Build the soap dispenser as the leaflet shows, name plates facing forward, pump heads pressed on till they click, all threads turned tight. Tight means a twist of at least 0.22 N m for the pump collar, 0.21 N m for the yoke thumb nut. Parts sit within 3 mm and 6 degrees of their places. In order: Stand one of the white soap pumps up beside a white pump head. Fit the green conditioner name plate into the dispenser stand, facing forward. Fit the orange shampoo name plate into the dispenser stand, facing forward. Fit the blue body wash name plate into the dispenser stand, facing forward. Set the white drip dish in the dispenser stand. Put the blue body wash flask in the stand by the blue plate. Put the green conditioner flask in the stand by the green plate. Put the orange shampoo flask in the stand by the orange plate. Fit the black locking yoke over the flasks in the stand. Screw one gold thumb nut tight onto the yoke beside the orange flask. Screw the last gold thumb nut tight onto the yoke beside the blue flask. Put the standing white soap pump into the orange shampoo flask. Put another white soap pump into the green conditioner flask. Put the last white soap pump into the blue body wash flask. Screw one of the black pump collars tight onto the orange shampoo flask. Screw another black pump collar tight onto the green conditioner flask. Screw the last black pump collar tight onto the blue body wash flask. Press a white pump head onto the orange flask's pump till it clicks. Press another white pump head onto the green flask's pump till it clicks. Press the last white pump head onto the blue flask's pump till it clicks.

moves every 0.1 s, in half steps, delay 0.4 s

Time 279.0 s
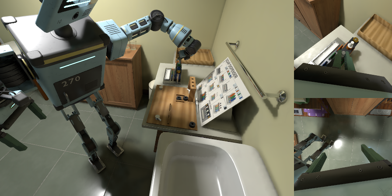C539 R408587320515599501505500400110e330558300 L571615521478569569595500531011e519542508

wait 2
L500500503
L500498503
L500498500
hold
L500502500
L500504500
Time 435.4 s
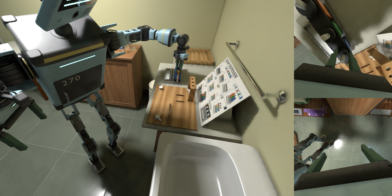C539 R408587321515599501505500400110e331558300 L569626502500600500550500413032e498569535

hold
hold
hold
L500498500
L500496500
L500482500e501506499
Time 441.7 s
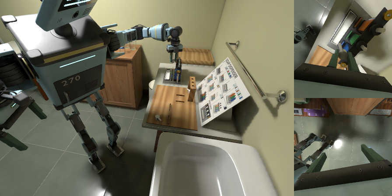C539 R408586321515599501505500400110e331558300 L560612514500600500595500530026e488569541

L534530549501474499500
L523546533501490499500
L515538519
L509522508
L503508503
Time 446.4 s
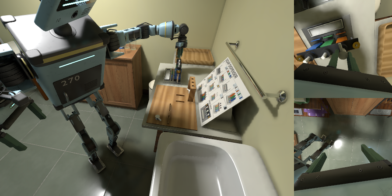C539 R408587320515599501505500400110e331558300 L576617535501600499565500576026e498565535

L501522501
L501516501
L501508501
L501504501
L501500501
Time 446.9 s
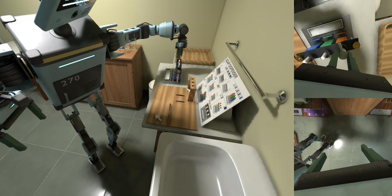C539 R408587320515599501505500400110e331558300 L576617535501600499565500576026e498565535

hold
hold
hold
L501498499
hold
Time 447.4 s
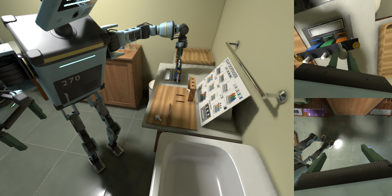C539 R408586321515599501505500400110e331558300 L576617535500600499565501576026e498565535

L500498500
L500496500
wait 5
L500500500
hold
hold
hold
L500500500500500500514
hold
hold
hold
L500498500
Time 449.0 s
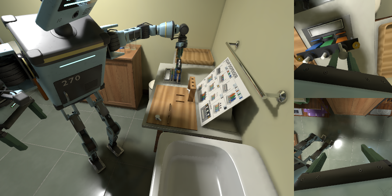C539 R408586321515599501505500400110e331558300 L576617535500600499565501576035e498565535

L500494500
L500484497
L497468492
L492452479
L483444459
L476454438500498500500
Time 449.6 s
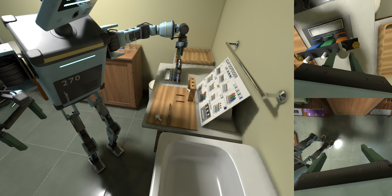C539 R408586321515599501505500400110e331558300 L576615535500600499565501576040e498565535

L467480419500496500500
L462506403500494500500e488508510
L458524396499494501500e493510507
L456532392499494501500e497506503
L456534392499494501500e507502498
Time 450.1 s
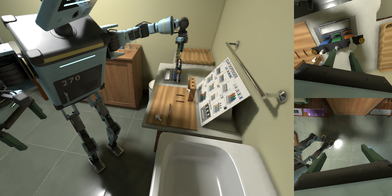C539 R408586321515599501505500400110e331558300 L570604521501600500564500577040e495564537

L456534389499496501500e514500491
L458532391499496501500e521498487
L456534389499494501503e526494481
L456532392499494501500e535492475
L456532392499494501500e539492468
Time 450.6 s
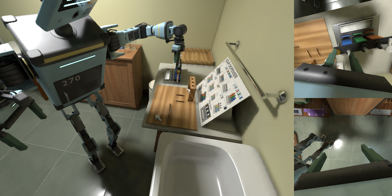C539 R408587321515599501505500400110e331558300 L559612493501600500560499580040e495565537

L458532393497494500500
L458532393499494501500
L458532393499494501500
L456532392499494501500
L457532395499494501500e559494424
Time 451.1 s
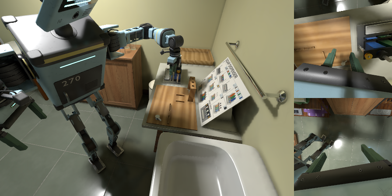C539 R408586321515599501505500400110e331558300 L547621463501600500555499583043e506564529

L458530396500494500500e556490418
L458530393500494500500e554494405
L459532395499496501503e547504398
L458532393499496501500e540508394
L458532396500494500500e533508390
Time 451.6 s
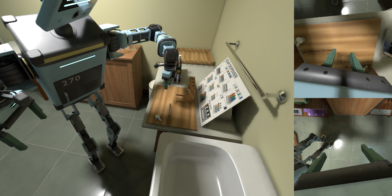C539 R408586321515599501505500400110e331558300 L535629434500600501550499586043e522562509

L459532398500494500500e524510391
L464530407500494500500e515514401
L471526429e505516422
L482522455e502512452
L492514479e501504479
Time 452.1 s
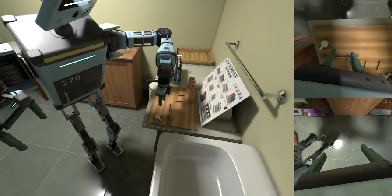C539 R408587321515599501505500400110e331558300 L524638405500600501546499589046e532564479

L497506494
hold
L500502500
hold
hold
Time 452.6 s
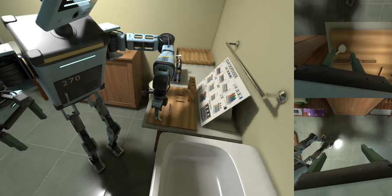C539 R408586321515599501505500400110e331558300 L519643394500600501545499590046e533566466

hold
L500504500
L499512499
L497526500500502497500
L496538499501504496500
L496540499
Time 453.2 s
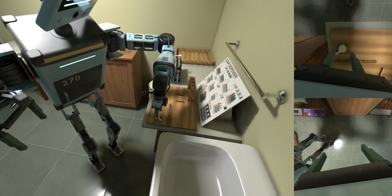C539 R408586321515599501505500400110e331558300 L519644393500600501545499589046e533566466

L499532499
L499522501
L500510500
L500504500
hold
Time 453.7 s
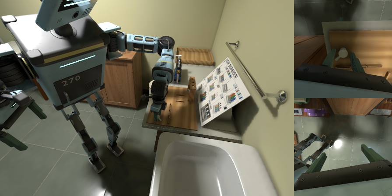C539 R408587321515599501505500400110e331558300 L518652393502600502546498589046e532571464

L500500500500500500470
hold
hold
hold
hold
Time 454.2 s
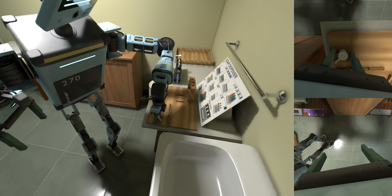C539 R408586321515599501505500400110e331558300 L519654393502600501546498589044e532571464

hold
L500498500
L501492501
L502478507500504500500
L506466517500510500500
L518456542500524500500
L528454566499538501500e498468578
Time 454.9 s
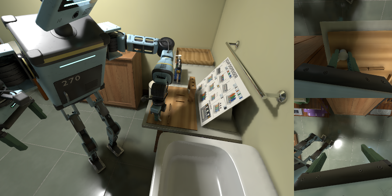C539 R408586321515599501505500400110e331558300 L519653393502600501546498589026e532571464

L537456588500548503500e491466599
L542458601501556501500
L542460607500560500500
L543458605500560500500
L543460605501560499500
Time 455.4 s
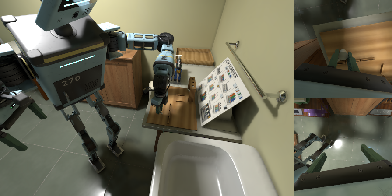C539 R408586321515599501505500400110e331558300 L523643404502600500565499576026e532564481

L545460604501560499500
L546460605503560500500
L545460604503560500500
L545462604500560500500
L545460604500560500500
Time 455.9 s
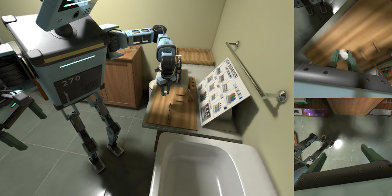C539 R408586321515599501505500400110e331558300 L535632434501600500595499530026e520562512

L545460606501560499500
Re501500501 L543460605501560499500e453514541
L543460605501560499500e458518532
L545462604501560499500e468510525
L545462606503560500500e476506516
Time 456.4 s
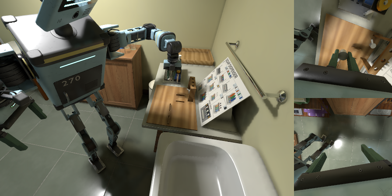C539 R408586321515599501505500400110e331558300 L547621462500600500597499475026e504564530

L545460606503560500500e485504510
L546460605501560499500e490500507
L545468601501558499500e499498501
L537490588500546500500
L531512571501534499500
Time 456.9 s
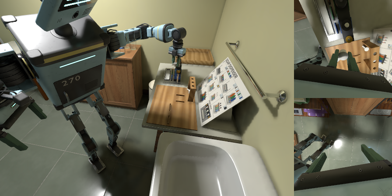C539 R408586321515599501505500400110e331558300 L559610492500600499569499427026e496567536

L524536553503518500500
L516546535503508500500
L509536520
L504520510
L502508504
